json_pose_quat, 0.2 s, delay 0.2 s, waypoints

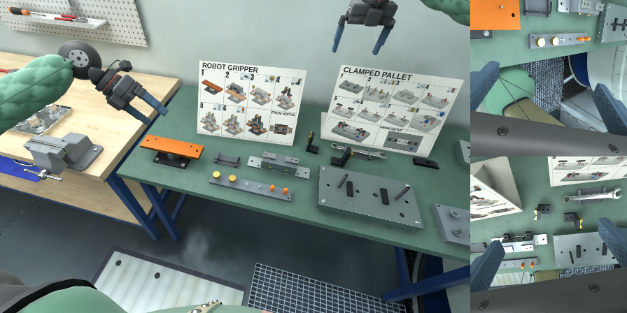R 875 -249 1249, 0 0 -100, 0 -100 0, 110. L 604 323 1136, 3 -65 -76, -29 -73 62, 110. Base. Head 8 49. Camera 140 14 1550, 64 9 -76, 15 -99 0
{"right": {"position": [0.875, -0.249, 1.249], "rotation": [0.001, 1.000, 0.000, -0.001], "gripper": 0.110}, "left": {"position": [0.604, 0.323, 1.136], "rotation": [0.343, 0.928, -0.131, 0.062], "gripper": 0.110}, "base": [0.000, 0.000, 0.000], "head": [0.148, 0.861]}

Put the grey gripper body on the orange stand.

{"right": {"position": [0.875, -0.249, 1.248], "rotation": [0.001, 1.000, 0.000, 0.000]}, "left": {"position": [0.624, 0.255, 1.136], "rotation": [0.372, 0.902, -0.205, 0.071]}, "head": [0.148, 0.860]}
